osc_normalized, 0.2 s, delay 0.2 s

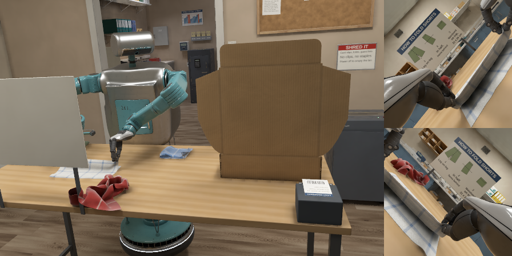R 507 -184 51, 51 3 -86, 85 15 51, 0, tips 14 43 122, 21 55 125, 4 55 124. L 490 60 51, 51 3 -86, -85 15 -50, 0, tips 13 -40 125, 20 -51 126, 5 -49 125. Base. Camera 1676 760 536, -93 -27 -27, -26 96 -7

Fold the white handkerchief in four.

[-0.043, -0.002, -0.063, 0.004, -0.036, 0.006, 1.00, 0.000, 0.000, 0.000, 0.000, 0.000, 0.000, 0.000, 0.000, 0.000, -0.049, -0.002, -0.061, 0.001, -0.037, -0.001, 1.00, 0.000, 0.000, 0.000, 0.000, 0.000, 0.000, 0.000, 0.000, 0.000, 0.000, 0.000, 0.000]
